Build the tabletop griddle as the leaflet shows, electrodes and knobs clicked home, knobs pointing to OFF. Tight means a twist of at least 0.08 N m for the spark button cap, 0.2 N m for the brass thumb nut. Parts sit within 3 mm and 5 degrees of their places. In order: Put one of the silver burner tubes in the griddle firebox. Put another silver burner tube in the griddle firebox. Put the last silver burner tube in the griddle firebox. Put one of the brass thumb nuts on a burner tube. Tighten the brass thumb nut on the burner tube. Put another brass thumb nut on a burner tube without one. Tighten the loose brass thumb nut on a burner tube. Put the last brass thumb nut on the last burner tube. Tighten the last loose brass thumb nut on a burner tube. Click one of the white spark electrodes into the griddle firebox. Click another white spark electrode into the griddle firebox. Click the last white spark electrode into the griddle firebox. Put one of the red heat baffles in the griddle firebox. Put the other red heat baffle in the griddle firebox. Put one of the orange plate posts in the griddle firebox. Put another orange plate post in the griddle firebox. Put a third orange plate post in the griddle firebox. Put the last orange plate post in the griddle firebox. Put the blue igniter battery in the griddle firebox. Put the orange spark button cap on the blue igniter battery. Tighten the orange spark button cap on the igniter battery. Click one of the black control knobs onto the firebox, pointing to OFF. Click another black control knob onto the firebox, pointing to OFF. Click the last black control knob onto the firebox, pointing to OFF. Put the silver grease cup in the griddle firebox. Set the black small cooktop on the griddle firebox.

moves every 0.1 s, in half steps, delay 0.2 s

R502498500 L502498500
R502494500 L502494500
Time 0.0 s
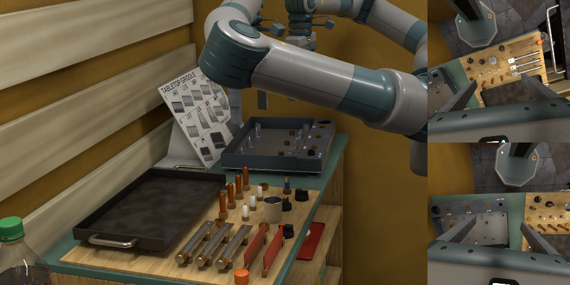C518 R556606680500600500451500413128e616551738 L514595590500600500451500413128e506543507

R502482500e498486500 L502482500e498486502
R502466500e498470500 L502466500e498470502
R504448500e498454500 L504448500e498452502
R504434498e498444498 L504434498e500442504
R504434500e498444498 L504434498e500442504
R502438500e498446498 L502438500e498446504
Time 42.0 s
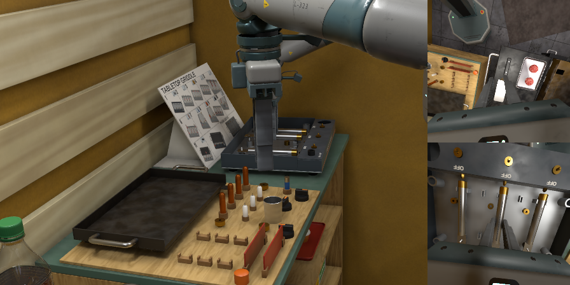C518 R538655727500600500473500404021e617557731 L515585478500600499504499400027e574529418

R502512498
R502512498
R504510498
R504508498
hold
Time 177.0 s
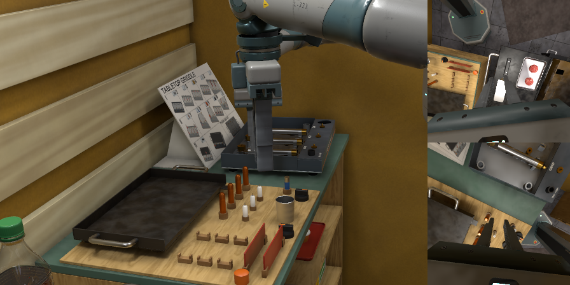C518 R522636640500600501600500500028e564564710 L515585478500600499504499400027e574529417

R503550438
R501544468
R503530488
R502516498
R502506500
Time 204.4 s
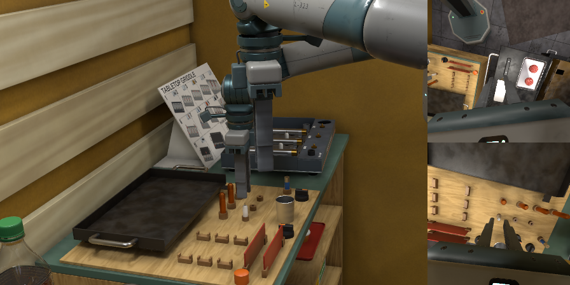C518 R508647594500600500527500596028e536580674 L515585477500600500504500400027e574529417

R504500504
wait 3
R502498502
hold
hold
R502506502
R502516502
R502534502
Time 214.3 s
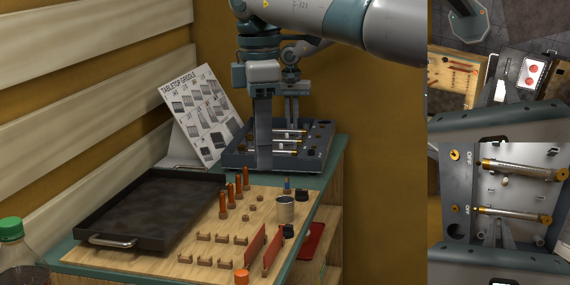C518 R557657758500600500404500527012e629551731 L515585478500600499504499400027e574529418

R502496498
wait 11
R502496498500500500516
hold
hold
R502498498
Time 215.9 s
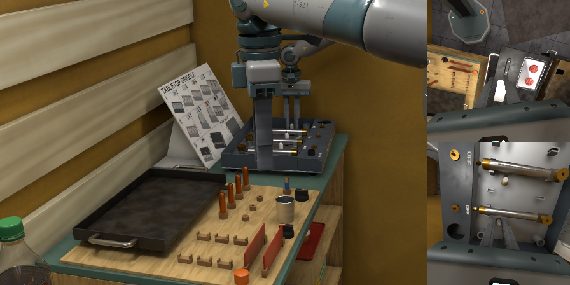C518 R557657758500600500404500528028e629551731 L515585478500600499504499400027e574529418

R502496498
R502484498
R504468498
R501436492
R500412480
R491398443
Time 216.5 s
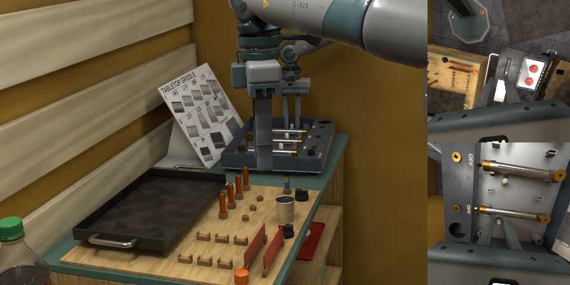C518 R557653758500600500404500528028e630550731 L515585478500600499504499400027e574529418

R482404401500500500492
R473426362
R469450338
R468472326e474512502
R468486322e460522503
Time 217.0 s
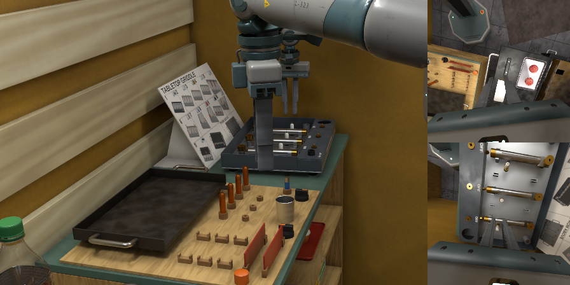C518 R553637742499600500404499528020e635547731 L515585478500600499504499400027e574529418

R465494320
R465498318498502500500
R465500318
R465498318498504500500
R467498318
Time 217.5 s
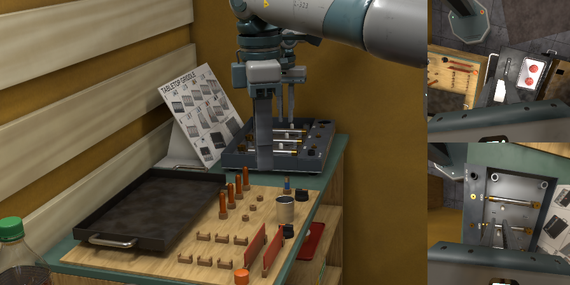C518 R545635704499600501404499528020e624552731 L515585478500600499504499400027e574529418

R467498318
R467498318498502500500
R465498318e342554455
R465498318500502500500e331552439
R465498320500502500500
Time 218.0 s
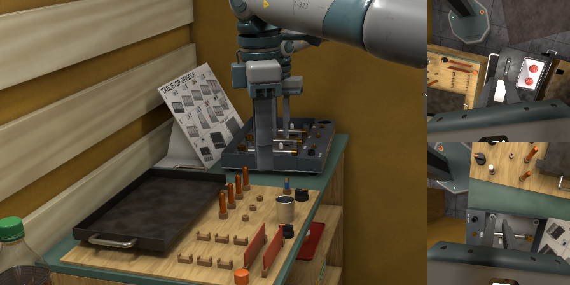C518 R538635668500600500405500530020e599562727 L515585478500600499504499400027e574529418

R467498320500502500500
R467498320498504500500
R467498320
R465496320e345534364
R465498320500502500500
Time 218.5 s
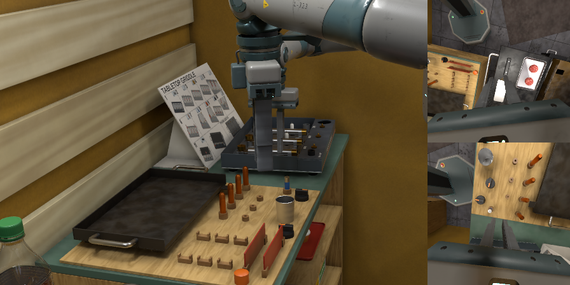C518 R531635636500600501405500532020e571570714 L515585478500600499504499400027e574529418

R467498320500502500500
R467498320
R467496320498502502500
R467498320498502502500
R468498322
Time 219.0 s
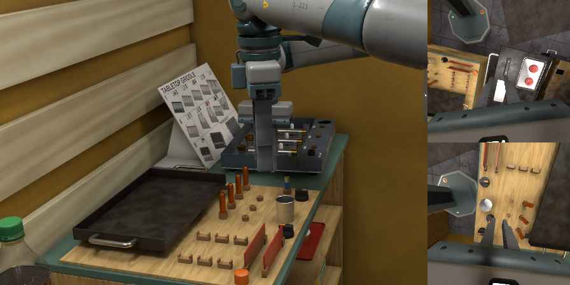C518 R523635597501600501406500533020e538577679 L515585477500600500504500400027e574529417

R468502324
R468506326498502502500
R471516340
R473526360
R479538393
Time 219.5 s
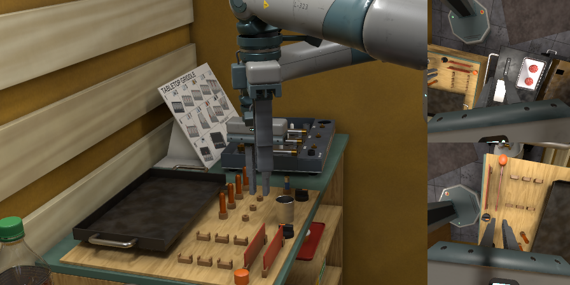C518 R516636561501600501406500534020e525579644 L515585477500600500504500400027e574529417

R486548425
R491546459
R496538480
R498524496
R502512500
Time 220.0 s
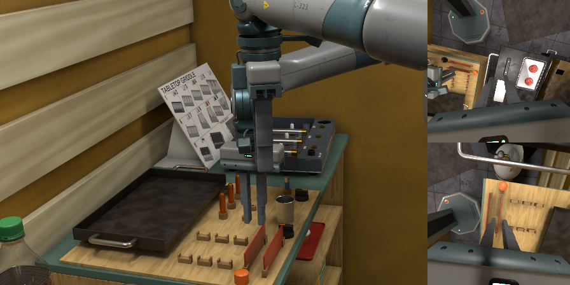C518 R512644546500600501406500535020e524583629 L515585477500600500504500400027e574529418

hold
hold
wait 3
R500498504
R500498506
hold
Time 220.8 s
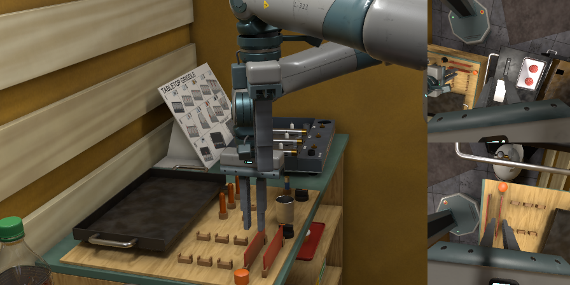C518 R512646545500600500406500535020e524584629 L515585477500600500504500400027e574529417

R502498506
hold
hold
hold
R502510502
R502524502
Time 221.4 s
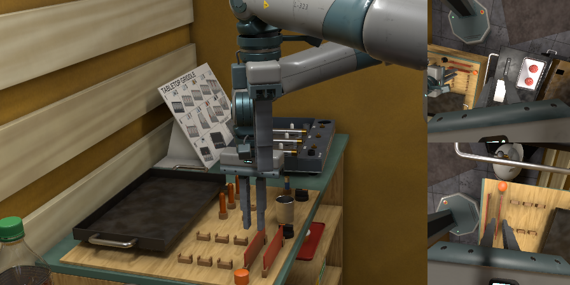C518 R512646546500600500406500535020e524584630 L515585477500600500504500400027e574529417

R502542502
R502552502
R502548502
R502538502
hold
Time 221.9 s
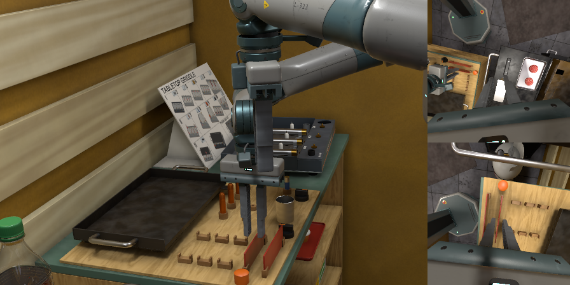C518 R512653546500600500406500535020e526588630 L515585477500600500504500400027e574529417

R504510502
hold
hold
hold
R502498502500500500480
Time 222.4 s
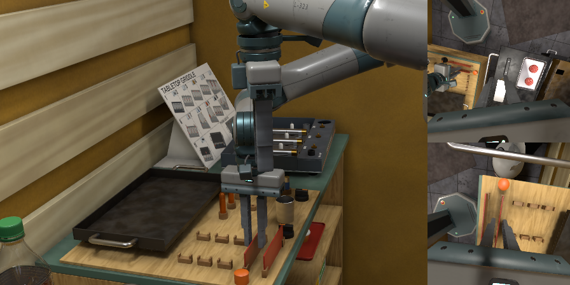C518 R512657546500600500406500535020e526590630 L515585477500600500504500400027e574529417

hold
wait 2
R502496502
R502484502
R502468502
R502436502
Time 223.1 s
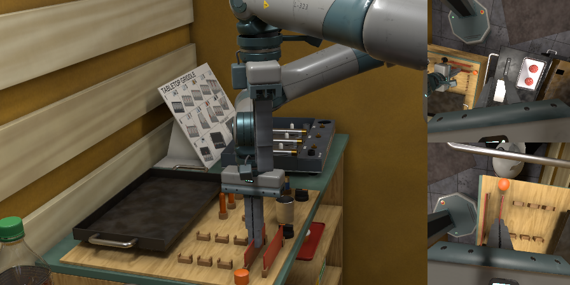C518 R512657546500600500406500535002e526590630 L515585477500600500504500400027e574529417

R503406508
R505380532
R509370561
R514388603500506498500e492414597
R519416637500512498500e507424630
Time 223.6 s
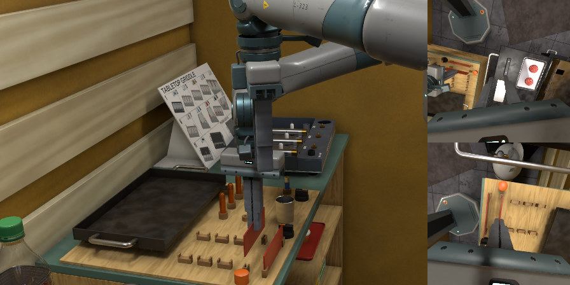C518 R512642548499600500406499535002e523580634 L515585477500600500504500400027e574529417

R523448663502520498500e522444653
R526472674502530498500e541474663
R528488678502540498500e555490662
R526496678502548498500e567492659
R526498678502554498500e581496660
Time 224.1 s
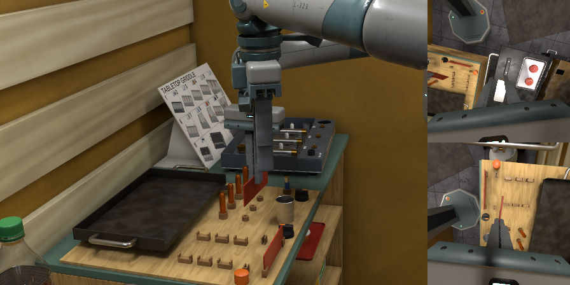C518 R516628575499600500411499545002e528570663 L515585477500600500504500400027e574529417

R526500678502556498500e593494655
R527500680502558496500
R529500680504558496500
R526498678504560498500
R526498676504560498500
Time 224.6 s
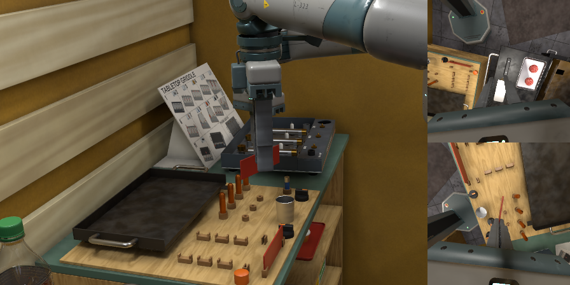C518 R521628610501600500433500574002e547569694 L515585477500600500504500400027e574529417

R526498676502560498500
R526498676502558498500
R526498676502558498500
R528498676502558498500
R526498674502558498500
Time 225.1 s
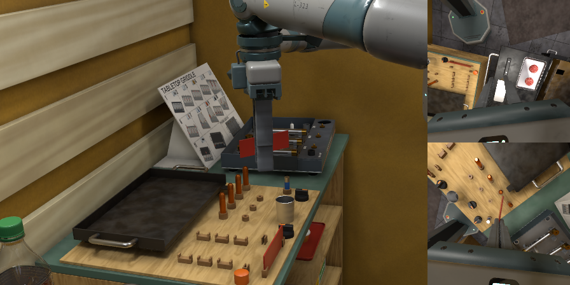C518 R526628646503600500469500595002e575565717 L515585478500600500504500400027e574529417

R526498674502558500500
R526500674502554500500
R526502674502550500500
R526514670500540500500
R525528664500532500500
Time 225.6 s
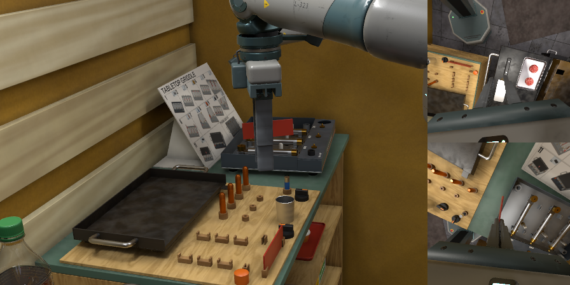C518 R531628680504600499508500600002e602559728 L515585478500600500504500400027e574529417

R522550643502522500500
R518568617502514500500
R512578577
R508578546
R506562520
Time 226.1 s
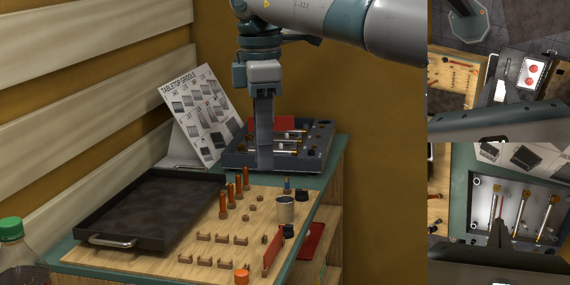C518 R535637710505600498526501596002e614556730 L515585478500600500504500400027e574529417

R502542506
R504524500
hold
R502502498
R502498498
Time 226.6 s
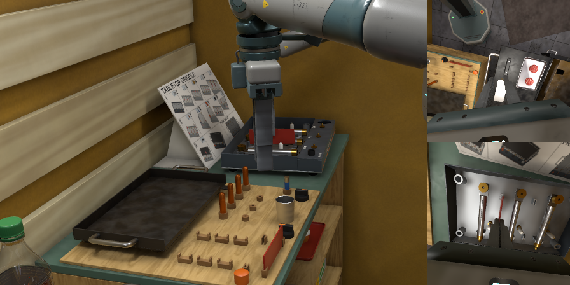C518 R535647714505600499527500596002e613557730 L515585478500600500504500400027e574529417

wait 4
R502496496
R502496494
hold
hold
hold
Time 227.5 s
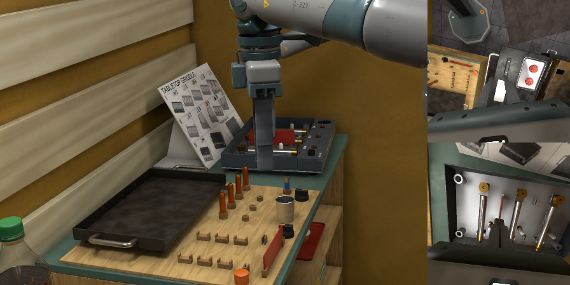C518 R535648713504600499527500596002e613557730 L515585478500600500504500400027e574529417

hold
R502500498
R502506498
R502510498
R502512500
R500508500
R496504500
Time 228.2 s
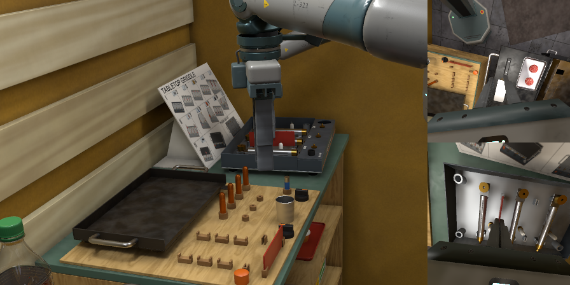C518 R535649713505600499527500596002e613557730 L515585478500600500504500400027e574529417

R494500500500502502500
R496500498
R500504498502500504500
R502506498502500506500
R504510498503500508500
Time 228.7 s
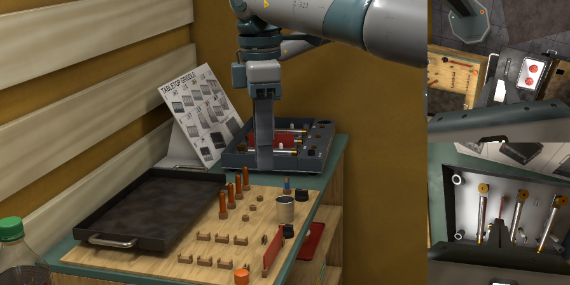C518 R535650713504600499528500596002e612558730 L515585478500600500504500400027e574529417

R504512498501500508500
R504512498
R504512498
R504510498
R504510498
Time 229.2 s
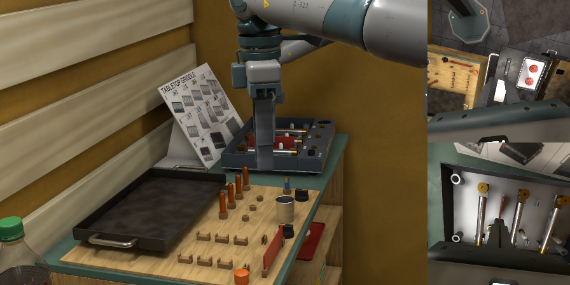C518 R535653713500600500527500596002e614557730 L515585478500600499504499400027e574529418

R504506498
hold
hold
hold
R502500498500500500518
hold
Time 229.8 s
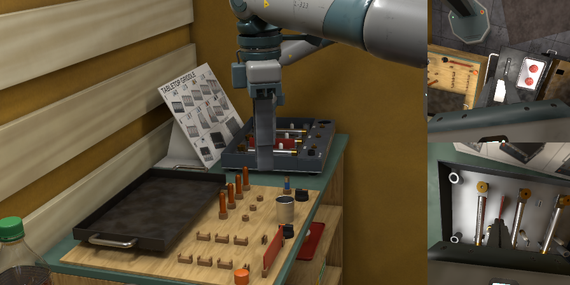C518 R535654713500600500527500596002e614558730 L515585478500600500504500400027e574529417

hold
R502498500
R502494500
R502482500
R502460496
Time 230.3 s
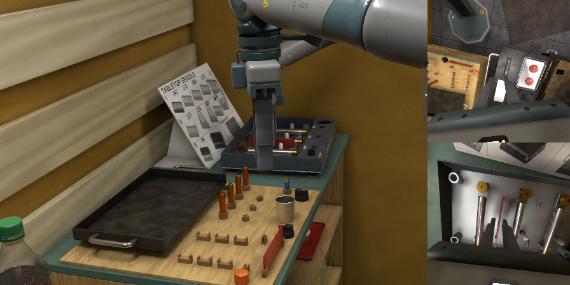C518 R535655713500600500527500596020e614558730 L515585478500600500504500400027e574529417

R501430488
R501410464
R498408422500496500500
R494420378500492500500
R490444346500484500500
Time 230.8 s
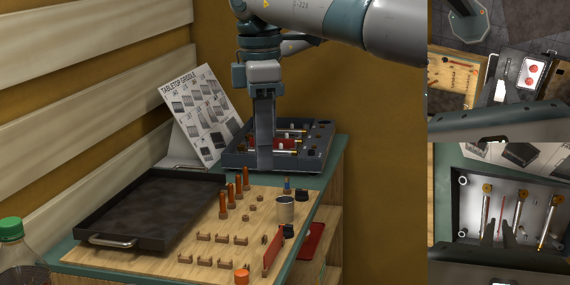C518 R535642709500600500527500596020e615556731 L515585478500600499504499400027e574529417

R488466330500476500500e414528485
R490484322500466500500
R489492320500456500500
R491496320500448498500
R491496318500444498500
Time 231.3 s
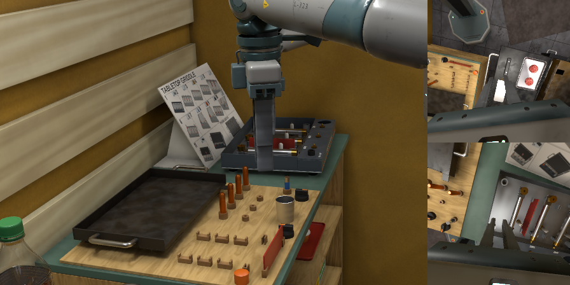C518 R532635676499600500510500600020e600561728 L515585478500600499504499400027e574529418

R491498318500442500500e352542432
R489498318498440500500
R489498318498440500500
R491498318498440500500
R491498318500440500500
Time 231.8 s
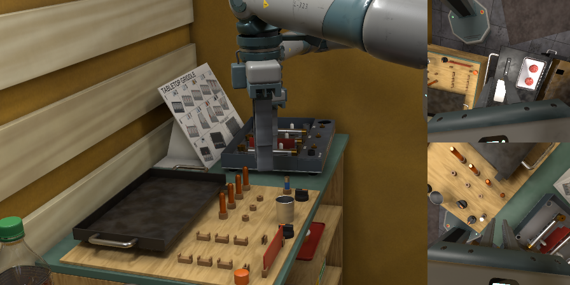C518 R529635640500600500470500595020e571569714 L515585478500600499504499400027e574529418

R491498320500440500500e358526361
R491498318500440500500e368522352
R489496320498440500500e381516343
R491498318498438500500e392514334
R491498320498440500500e406510329
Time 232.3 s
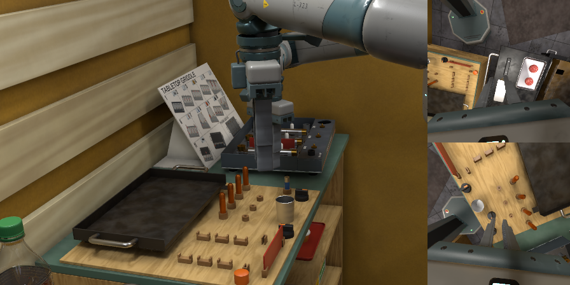C518 R527635604500600501434500575020e543575687 L515585477500600500504500400027e574529417

R491498320498444500500e418504326
R492500322498450500500
R492504324498458502500
R490508332498466502500
R492518348498476502500
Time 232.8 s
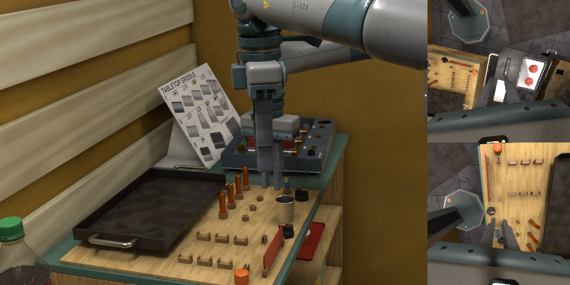C518 R524635568501600501411500546020e526576652 L515585477500600500504500400027e574529417

R494530372498484502500
R496542404
R497548438
R497544468
R499532488498500500500
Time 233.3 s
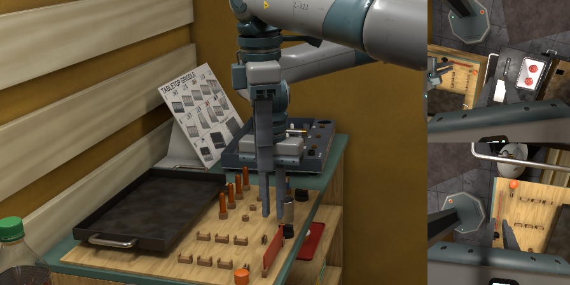C518 R523642543500600501406500535020e523579628 L515585477500600500504500400027e574529418

hold
hold
hold
hold
hold
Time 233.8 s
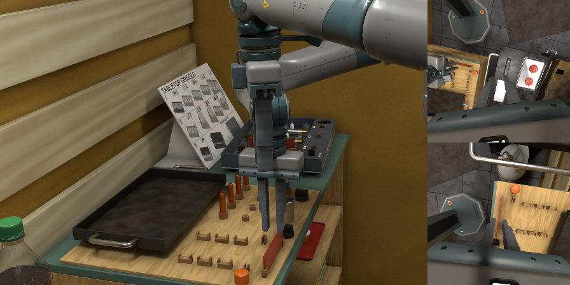C518 R522646542500600500406500534020e523582626 L515585477500600500504500400027e574529418

hold
hold
R502500506
hold
hold
R502498504
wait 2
R502510502
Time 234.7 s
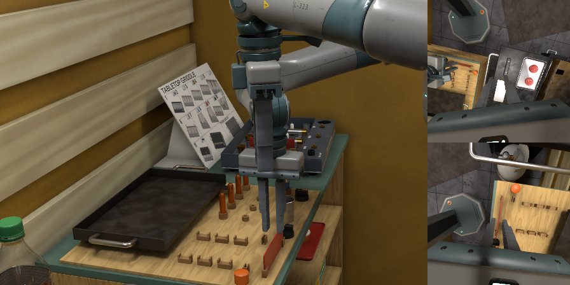C518 R522646542500600500406500535020e523582627 L515585477500600500504500400027e574529417

R502522504
R502542504
R500552504
R500550502
R502538502
hold
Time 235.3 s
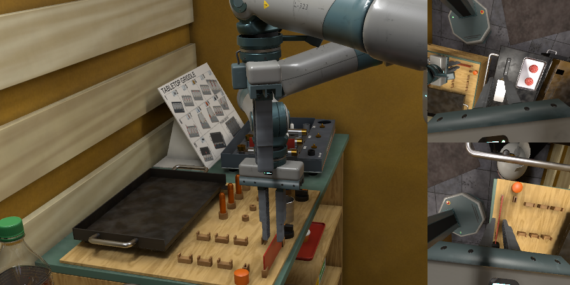C518 R522653542500600500406500535020e524585627 L515585477500600500504500400027e574529417

hold
hold
hold
R502498502500500500480
hold
hold
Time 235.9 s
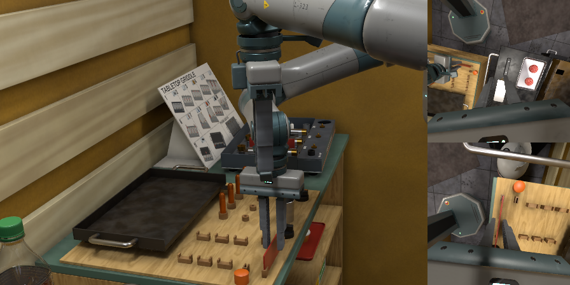C518 R522657542500600500406500535020e525588627 L515585477500600500504500400027e574529417

hold
R502496502
R502486502
R500468502
R500436502
R503406508
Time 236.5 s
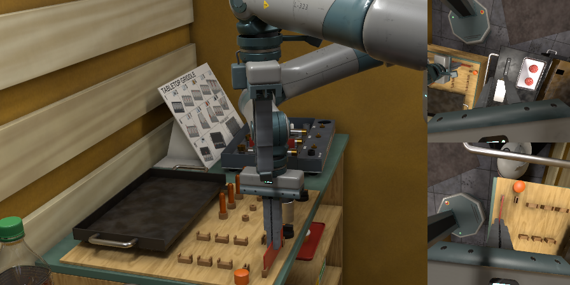C518 R522656542500600500406500535002e525587627 L515585477500600500504500400027e574529417

R505380532
R509370563500502500500
R513388605500504500500
R517416639500510500500
R519450663502516498500
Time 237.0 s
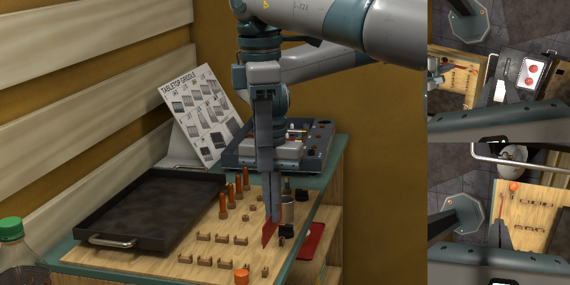C518 R523636548500600500406500535002e522575635 L515585477500600500504500400027e574529418

R520472675502522498500
R521488679502528498500
R521496681502536498500
R521500681504542498500
R521500681504546498500
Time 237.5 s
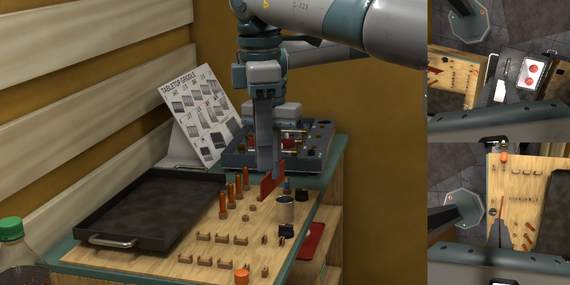C518 R526627579500600499412500547002e530572667 L515585477500600500504500400027e574529417

R521500681504548498500
R523500681502550498500
R523500681502552498500e632480648
R523498681502552498500e642472637
R521498679502550500500e649468624
